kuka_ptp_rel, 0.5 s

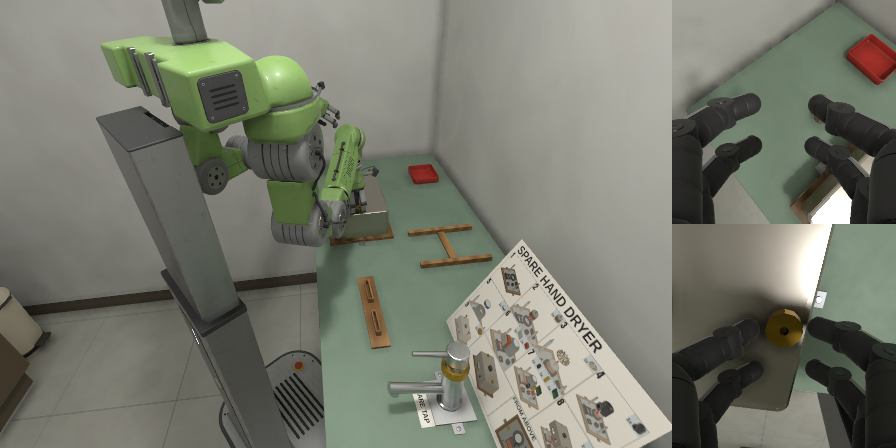R joints -34 3 43 69 65 -154 -146, 449 55 128, 0 0 -100, -41 -91 0, 35, tips 19 -25 146, 18 25 147, -18 25 147, -18 -25 146. L joints 20 -21 95 46 33 -91 109, 624 371 318, 69 14 -71, 20 -98 0, 34, tips 19 25 146, 18 -25 146, -18 -25 146, -18 25 147. Torso joints 777. Base. Camera -230 -743 807, 49 65 -58, 76 -64 -8

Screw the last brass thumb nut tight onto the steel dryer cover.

R: PTP_REL {A1 0.05, A2 -0.23, A3 0.21, A4 0.11, A5 0.29, A6 -0.26, A7 -0.30}
R: GRIP(24.9)
R: SET_thumb({thumb_x 0.0, thumb_y 4.4, thumb_z 0.1})
R: SET_index({index_x 0.0, index_y -5.2, index_z 0.0})
R: SET_middle({middle_x 0.0, middle_y -4.9, middle_z -0.4})
R: SET_ring({ring_x 0.0, ring_y 4.1, ring_z 0.1})
L: GRIP(33.9)
